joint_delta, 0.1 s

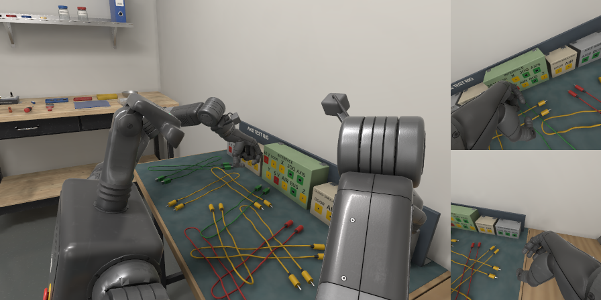R joints 1 108 63 103 -66 84 -125, 438 -314 270, 8 47 -88, 98 -17 0, 32, tips 15 23 125, 21 70 126, 4 70 125, -12 71 122, -28 72 109. L joints 138 53 -92 111 89 -78 72, 531 167 144, 2 -26 -97, -100 -9 0, 18, tips 17 -23 107, 17 -68 108, 6 -43 74, -10 -40 66, -21 -39 59. Torso joints 119. Base. Camera 57 -568 531, 44 83 -35, 89 -46 2

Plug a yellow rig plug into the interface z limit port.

R499502500498500501498495t500502500i500497500m500498500r500497500l500498500 L429540471540429590541500t500501499i500502500m500500501l500500500 B500500500
